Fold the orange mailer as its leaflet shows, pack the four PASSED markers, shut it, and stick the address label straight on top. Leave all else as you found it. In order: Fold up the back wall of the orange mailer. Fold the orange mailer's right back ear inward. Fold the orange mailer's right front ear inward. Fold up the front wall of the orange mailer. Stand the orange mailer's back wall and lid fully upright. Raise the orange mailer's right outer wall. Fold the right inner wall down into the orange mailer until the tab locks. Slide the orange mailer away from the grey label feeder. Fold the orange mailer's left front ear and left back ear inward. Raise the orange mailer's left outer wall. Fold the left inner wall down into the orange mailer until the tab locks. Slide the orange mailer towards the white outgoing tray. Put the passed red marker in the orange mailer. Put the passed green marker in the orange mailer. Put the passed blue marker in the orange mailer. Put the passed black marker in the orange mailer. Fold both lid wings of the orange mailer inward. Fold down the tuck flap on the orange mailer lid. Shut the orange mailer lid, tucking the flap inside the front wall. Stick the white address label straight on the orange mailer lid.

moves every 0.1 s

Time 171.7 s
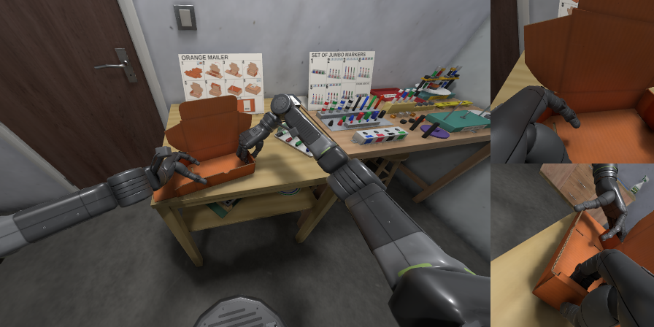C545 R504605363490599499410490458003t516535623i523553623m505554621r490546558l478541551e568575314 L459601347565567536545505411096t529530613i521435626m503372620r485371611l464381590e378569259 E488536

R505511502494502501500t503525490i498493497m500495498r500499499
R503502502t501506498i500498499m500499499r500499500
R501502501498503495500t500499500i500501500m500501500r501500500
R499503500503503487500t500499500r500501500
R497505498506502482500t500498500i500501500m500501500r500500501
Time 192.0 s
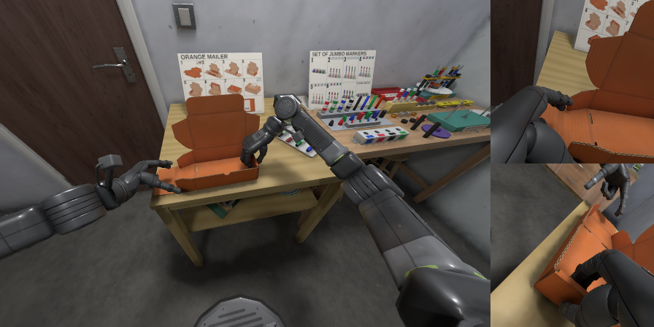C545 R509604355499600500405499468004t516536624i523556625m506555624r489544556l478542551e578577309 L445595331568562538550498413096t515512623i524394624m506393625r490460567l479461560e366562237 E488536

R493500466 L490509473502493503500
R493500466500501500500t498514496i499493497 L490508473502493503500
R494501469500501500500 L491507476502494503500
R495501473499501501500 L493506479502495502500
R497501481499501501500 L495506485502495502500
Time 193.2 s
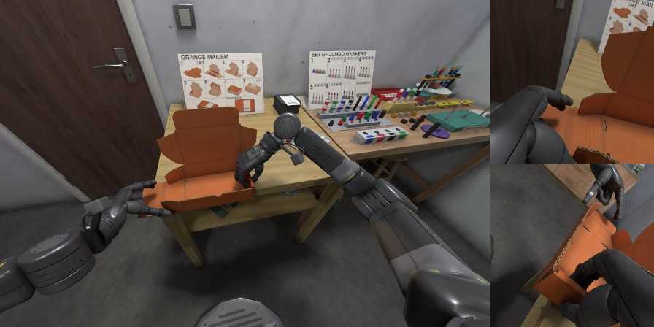C545 R504605335499600500404499471005t516536624i523556624m506555624r489544555l478542551e585583303 L438601316557564551563506422096t515512623i524394624m506393625r490460567l479461560e364565225 E488536

Rt500499500i500501500m500501500
Rt500499500i500501500m500501500
R501499499500500500500t500498500i500502500m500502500
Rt500498500i500502500m500503500
Rt500494499i500506500m500506500r500499501l500499501
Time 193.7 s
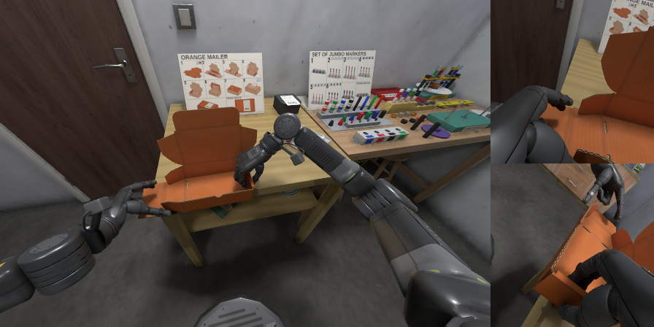C545 R504605335499600500404499471010t516533625i523559625m506558624r489543556l478542551e585583303 L438601316557564551563506422096t515512623i524394624m506393625r490460567l479461560e364565225 E488536

Rt500490500i500512501m500512501r500500503l500500503
Rt499486500i500516501m500516502r500499505l500499504
Rt499484500i500518500m500518501r501496505
Rt500483500i500518500m500518501r500498506l501498504
Rt500485500i500514500m500515500r500500505
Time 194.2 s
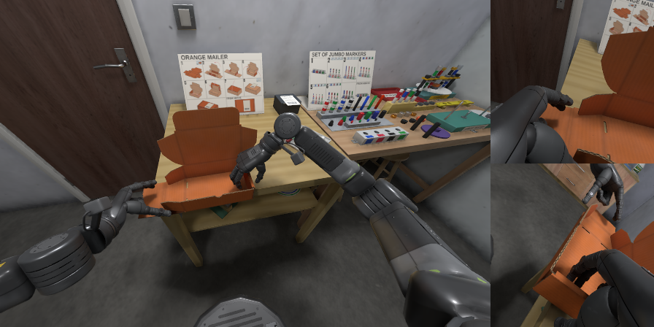C545 R504605336499600500404499471054t515513625i523582625m506582625r490540561l478540556e585583304 L438601316557564551563506422096t515512623i524394624m506393625r490460567l479461560e364565225 E488536

Rr500500507l501499503
Rr500500505
Rr500500506
Rl500500501
Rr500500505
Rr500501505
R500500499
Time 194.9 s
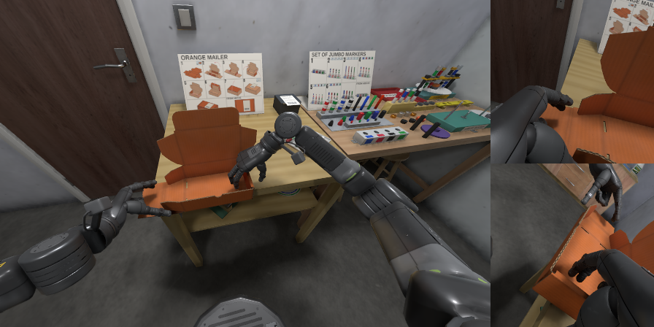C545 R504604336498600501404498471072t515503625i523590626m506590625r490539566l478539560e585583304 L438601316557564551563506422096t515512623i524394624m506393625r490460567l479461560e364565225 E488536

R501482499
R495463500499501499500
R468459503500505500500r500500499
R442475505500508500500r500500497
R450504503500507500500r500500498
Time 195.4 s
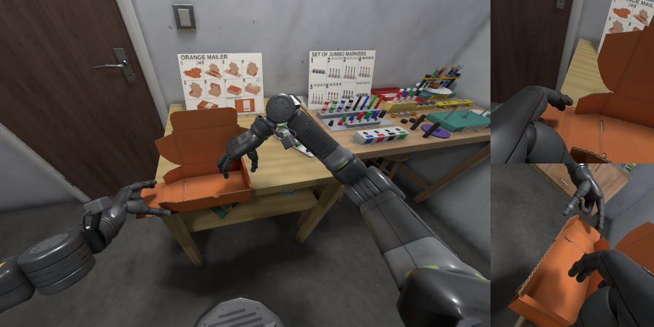C545 R493592337499600500403499477072t515503625i523590626m506590625r490541568l478539560e575577310 L438601316557564551563506422096t515512623i524394624m506393625r490460567l479461560e364565225 E488536

R477528501500503500500r500500498
R499543500
R503542499e506518491
R502527499
hold
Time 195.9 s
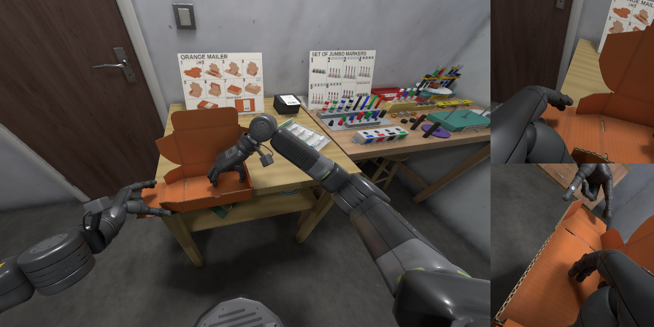C545 R487608337499600499402499479072t515503625i523590626m506591625r490541567l478539560e573584308 L438601316557564551563506422096t515512623i524394624m506393625r490460567l479461560e364565225 E488536

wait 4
R501499500
hold
R501499500
hold
hold
R501504500500500499500
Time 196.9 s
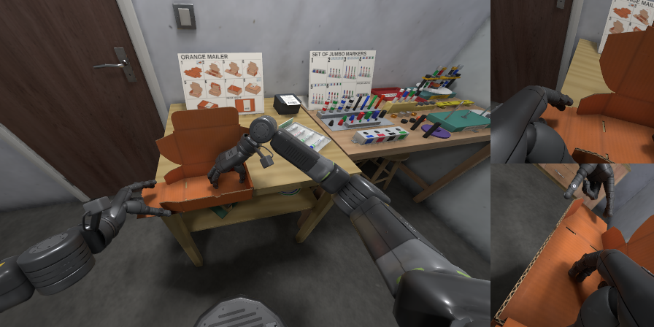C545 R487608337499600500402499479072t515503625i523590626m506591625r490541567l478539560e573584308 L438601316557564551563506422096t515512623i524394624m506393625r490460567l479461560e364565225 E488536

R500509500500499499500
R500513500500499498500
R501516500501499497500 L501499501
R502518500 L500500506500499500500
R503521500500500497500t499502500 L500500511
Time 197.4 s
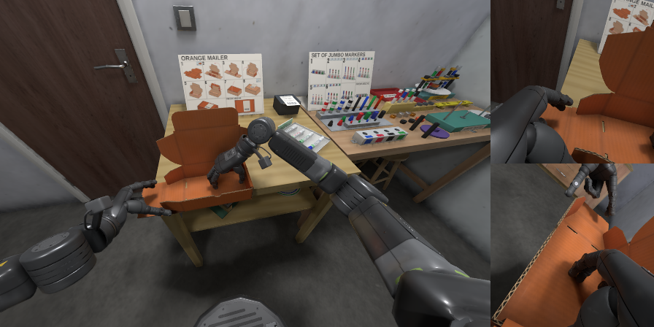C544 R486610339499600501402500478073t516501624i523590625m506589625r490541567l478539560e572585309 L438601317557564552563506423096t515512623i524394624m506393625r490460567l479461560e364566227 E488536

Rt499503500i501501500m500502501 L500501516498500500500
L499502518
Rt499504500m500503501 L500501514498501500500
hold
Rt498504501m499503502
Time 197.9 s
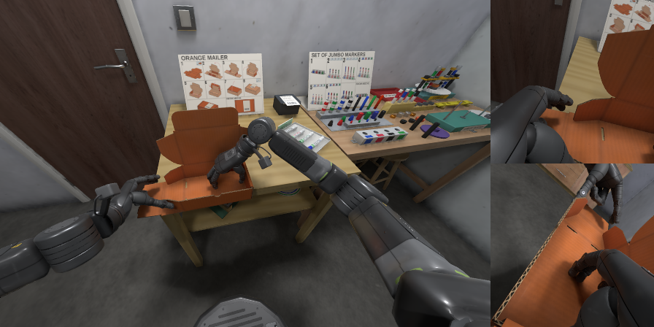C545 R487609339499600501402499478073t516502624i524590625m507589624r490541567l478539560e572585309 L438602323557565550562504422096t515513623i524394624m506393625r490460567l479461560e365567231 E488536

Rt498505501
hold
Ri501501501m499504502
Rt498506500 Lt501499500
L500500504
Rm499504502 Lt501498501
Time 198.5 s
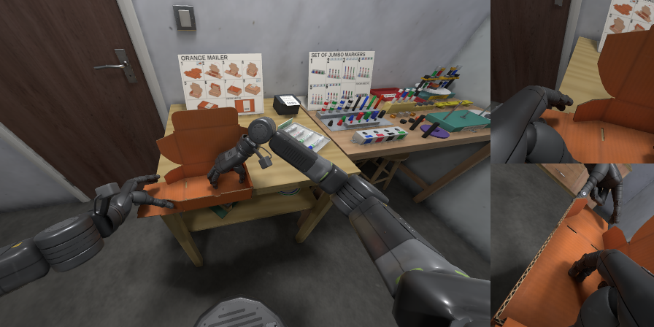C545 R487609339499600501402499478073t516502624i524590626m507590625r490541567l478539560e572585309 L438602323557565550563505422096t515513622i524394624m506393625r490460567l479461560e365567231 E488536

L500500504
Rt497506500
hold
Rt497507501
L500501504500502500500t501497501i500506501m501504500
L500502508499508498500t500498501i500511501m501509500
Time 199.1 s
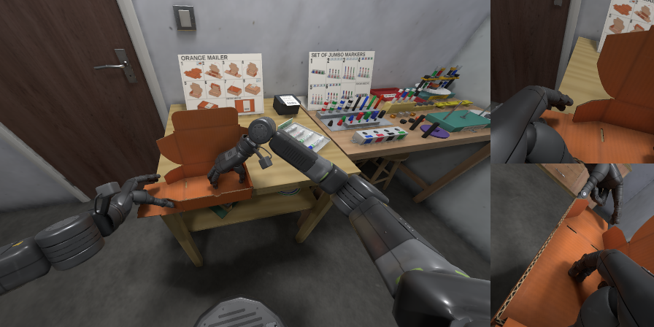C545 R487609339499600501402499479072t515503624i524591626m507590625r490541567l478539560e572585309 L438602324558565549562505422096t515512623i523396625m506394625r490460567l479461560e365567232 E488536

Ri501500500m498504502 L501503512497515496500i500514500m500513500
Rt497507500 L504502513497522495500i500511500m500512500e497484500
Rt499507500i500499500m500499501r500500499 L509501511498525495500t501500500i501505500m500512500e498481506
Rt500512500i500495500m501496500r500500497l501500497 L513500508499521496500t500497501i501503500m500502500
Rt500514500i500493500m502495500 L515500505499515498500t500479504i500509500m500507499r500499498l500500498
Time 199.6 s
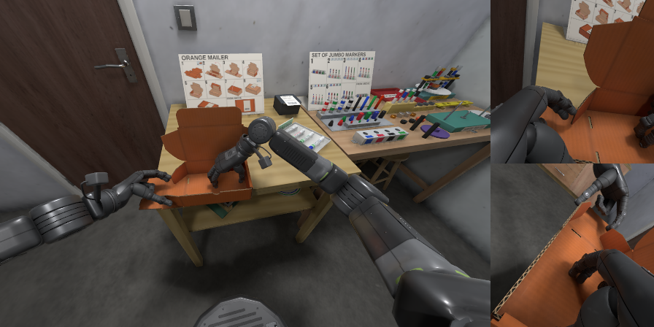C545 R487609339499600502402500479070t515504624i523590625m505588625r490541565l479539559e573584309 L441602327574562526534499406084t515511623i523413625m506412625r490460567l479461560e364560232 E488536

Rt500510500i500495500m501497500r500500497 L515500503499508500500t501464503i500518499m500514498r500500497l500500497
Rt500506500i500496500m501500500r500500497l501501498 L514499503t501476502i500513499m500511499r500500497
Rt500503501i500497501m501501501r500500497l500500498 L516500505t501489499r500500497l501500498
Rt500502501i501498501m500502501r500500497l500500498 L520500507500500500500t501498498i500497500l500499498
Rt500501500m500503501r500501498l500501499 L526500508t502497498i500496501m500501500r500499498
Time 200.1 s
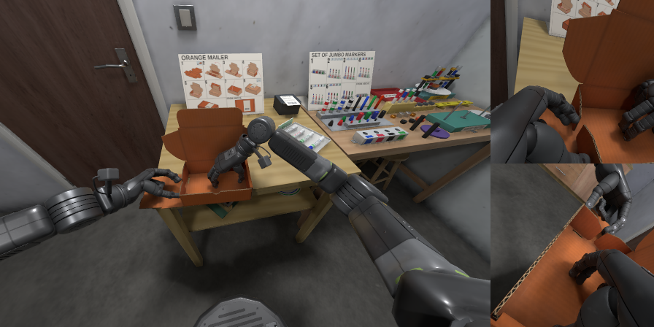C545 R487609339500600501402500479066t515506625i522590625m506585625r490540561l479539555e572584309 L448602328576562520527498404043t513484626i523429624m506423624r490460562l479460556e366560238 E488536

Rr500501500l500501500 L530500509t503490497m500502500
Rt499500500i501499500m500504501r500500502l500500502 L532500508t503488497i500500501r500499498l500500499
L528500507t502491498i500501500m500502500r500499498l500500498
Rt500499501r499500502l500499502 L518500504t501501500i500499500m500499500r500500497l501499498
R504521499i501499501 L508500503t500508502i501496500m500497501r500499497l501499498
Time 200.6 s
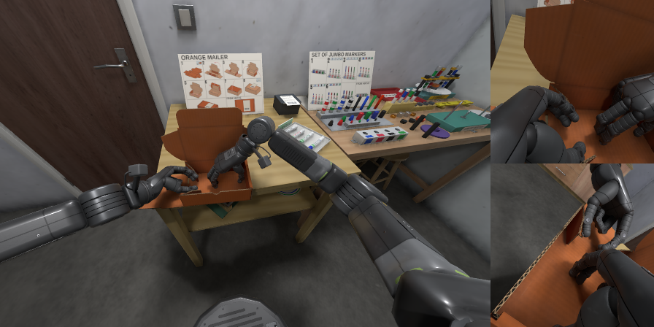C545 R487609339500600501402500479067t515506624i522590625m506586624r490541562l479540556e572584309 L461602331576562520527498404030t516470622i523426625m506425624r490459559l478459553e370566248 E488536

Rr500500502l500500501 Lt500514502i501493500m500494501l500499498
Rm500504501l501500501 Lt500513501i501493500m500494501r500499500l500501500
Rt499498500 Lr500500502l500501501
L500500501l500501502
Lt500504500r500501502
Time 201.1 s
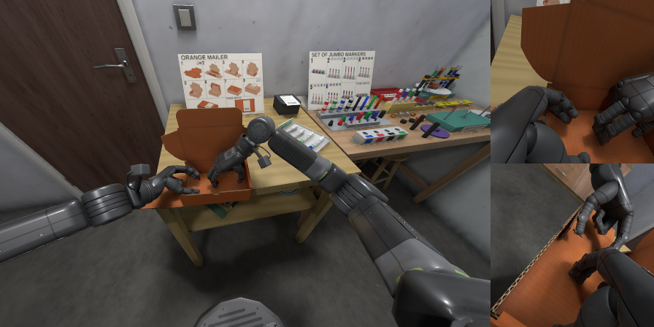C545 R487609339500600501402500479066t516507625i522590625m506586625r490541564l479539558e572584309 L461602331576562520527498404050t515483624i524419625m506418625r490458559l478460553e371566248 E488536

Rl500500501 Lt500504500l501500502
L500500502t500496500i500508500m500509499r500501502
L500500509t501482497i499515499m500516498
L498500514t502469492i498519497m499520495r499500499l500500499e503495508
Ri501500500 L489501510i499513497r499499498l500500498e499492500
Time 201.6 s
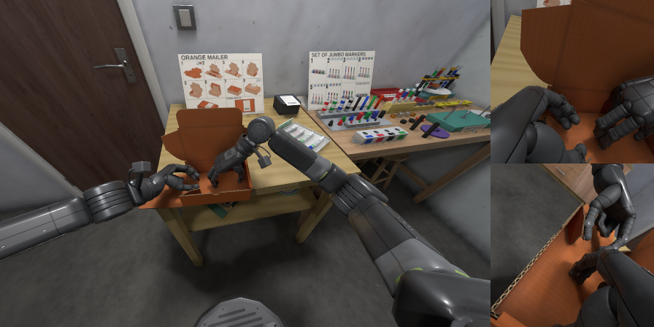C545 R487609339500600501402500479066t515506625i522590625m506586625r490541564l479539559e572584309 L461602333576562520527498404018t516466621i523434624m506433623r490459561l479460555e371566249 E488536

L478500500t501491497i500503499m500503499r500500497e491489485
R503521499499498497500 L463501489t499508504i501494502m500494503r500499497l500499498e484485469
R502521499499496497500 L454499482t498519506i501489503m501489504l500499498
R502521499500494498500 L452495481500501500500t498520506m500493504r500501505l500501504
R502521499500494498500 L455491483502502502500t499518503i501491501m500491502
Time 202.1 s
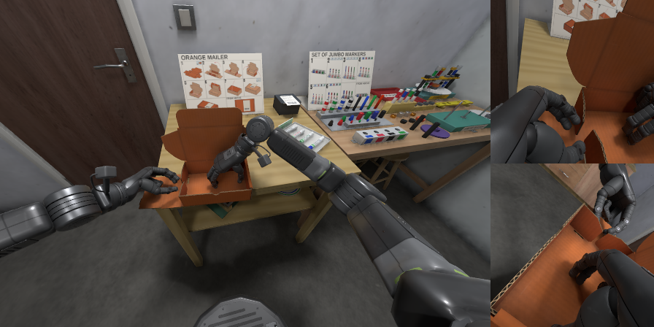C545 R486609339500600501403500475067t518506625i522590625m506585624r490541564l479539559e571584309 L443602328576562520527498404027t515472623i523430625m506429625r490459559l478459553e365558235 E488536

R502521498499494497500 L465490485508506506500
R502521498499494497500 L475492486513509510500m500496500r500500502l500500502
L485494488516510511500r500500502
L491496490516510512500r500500502l501500502
L495497491515510512500r500500502e498490489
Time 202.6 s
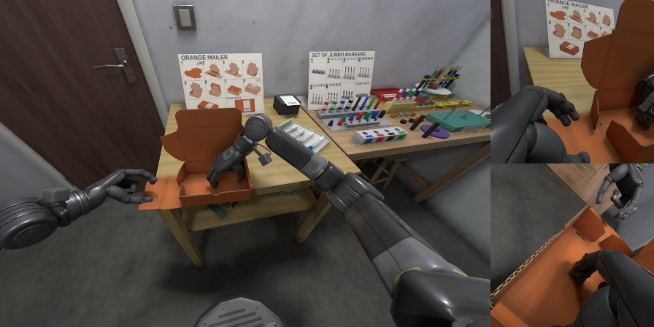C545 R486609339500600501405500470068t518504625i522590625m506586624r490541564l479539559e570584310 L431598322571567524515519403043t515482624i524424625m506424626r490460564l478460558e362552221 E488536

L496498493513508510500e499492490
Re500507496 L496498494511506508500e499501489
Re500508497 L497500495509506507500e500513487
L497498495508507506500e501520485
L497499495508507506500e501515487
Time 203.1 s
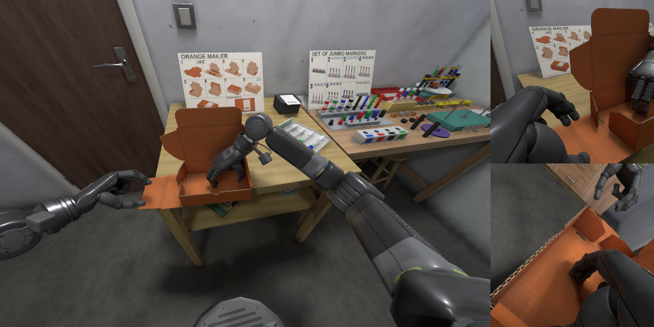C545 R486609338500600501405500470068t518504625i522590625m506586624r490541564l479539559e570583310 L428596317562572530499540408044t515483624i524424625m506424626r490460566l479460559e362553215 E488536

L497497495509507507500
L497497493512508508500
L496499493513508509500
L494498492514509510500
L495497493514508510500
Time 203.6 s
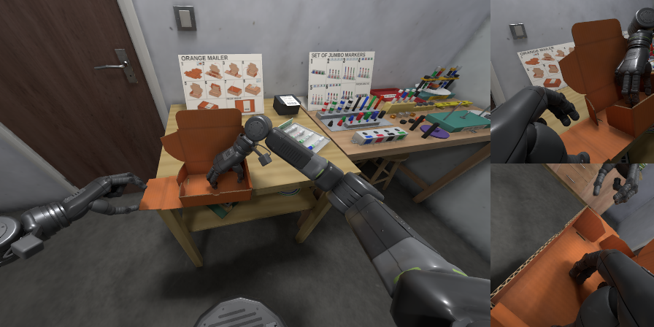C544 R486610339500600501405500470068t518504625i522590625m506586624r490541564l479539559e570584310 L425596314557574537481555419044t515483624i524424625m506424626r490460566l479460559e362558209 E488536

L497498494512507508500
L497500496509506506500
L496501497508505505500
L496501497508505504500
L497501497508504504500
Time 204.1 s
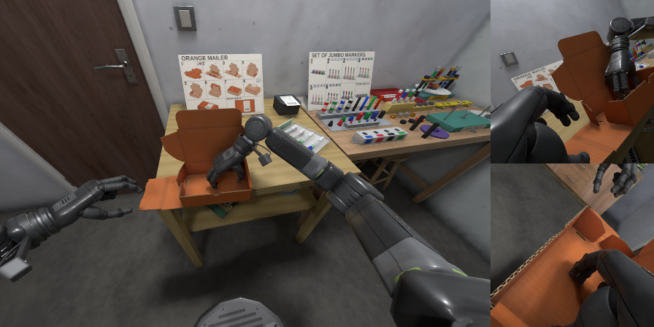C544 R486610339500600501405500470068t518504625i522590625m506586624r490541564l479539559e570584310 L423596311553573543468564431044t515483624i524424625m506424626r490460566l479460559e363562204 E488536

L497501497507504504500
L495504496509506503500
L488513492517510500500e517554484
L483521489522512498500e528576482
R503521499 L486518491516508498500e525558488
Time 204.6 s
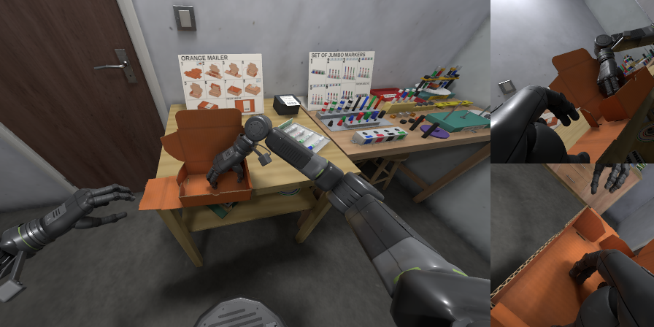C545 R486609339500600501405500470068t518504625i522590625m506586624r490541564l479539559e570584310 L419598308556565551458576450044t515483624i524424625m506424626r490460566l479460559e369580198 E488536

L495507497507504499500e512524497
hold
hold
L501502504500501500500
L503509513501504500500e506517515
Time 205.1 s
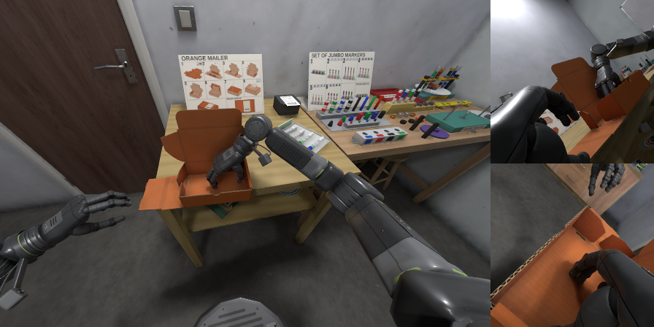C544 R486610339500600501405500470068t518504625i522590625m506586624r490541564l479539559e570584310 L417601307560558555457581461044t515483624i524424625m506424626r490460566l479460559e372587198 E488536

L507517522501507499500e515534528
L515526525502506497500e525546531
L520527522502503497500e529544523
L520507514e516523512
L517479508499500501500e498498506
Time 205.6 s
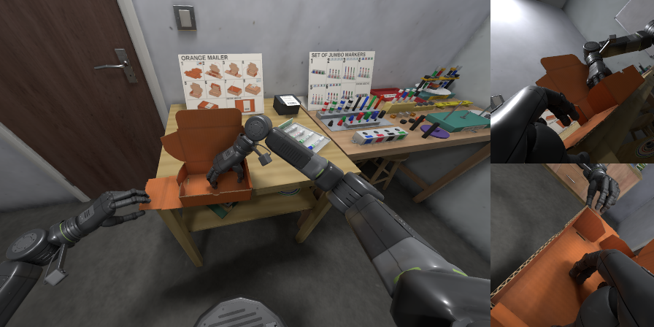C545 R486609339500600501405500470068t518504625i522590625m506586624r490541564l479539559e570583310 L423611315566554552457584467044t515483624i524424625m506424626r490460566l479460559e382604209 E488536

L520459507498502503500e484481509
L526453509497504503500
L532452510498506502500
L538454509499508501500
L544464508500509500500
